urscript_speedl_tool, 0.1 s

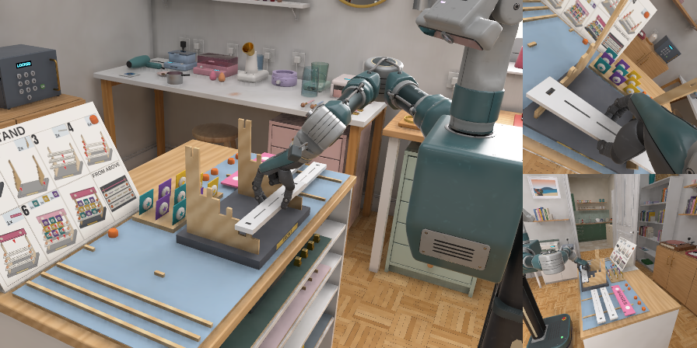R 51 522 1033, 3 100 2, -88 2 48, 38, tips 16 21 124, 24 74 125, 7 74 125, -10 43 56, -22 42 51. Base. Camera 624, 2 40 92, 100 -4 0

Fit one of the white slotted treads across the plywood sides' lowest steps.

speedl(in_tool([0.000, -0.009, 0.024, -0.02, 0.14, 0.00]), a=5)
rq_move(194)
set_thumb([0.000, 0.000, 0.000])
set_index([0.000, 0.000, 0.000])
set_middle([0.000, 0.000, 0.000])
set_ring([0.000, 0.000, 0.000])
set_little([0.000, 0.000, 0.000])
set_base([0.000, 0.000, 0.00])
